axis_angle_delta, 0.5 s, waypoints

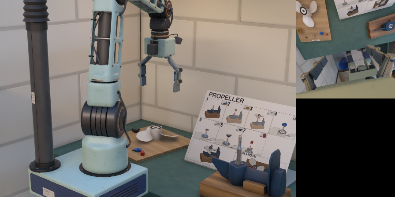R 419 106 333, 0 0 -100, 0 -100 0, 138. Base. Camera -878 -899 744, 75 61 -26, 63 -77 0

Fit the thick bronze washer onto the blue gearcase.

position: 12.3 12.8 -5.4; rotation: -0.30 -0.57 0.76 9.3
base: 0.1 0.0 0.0
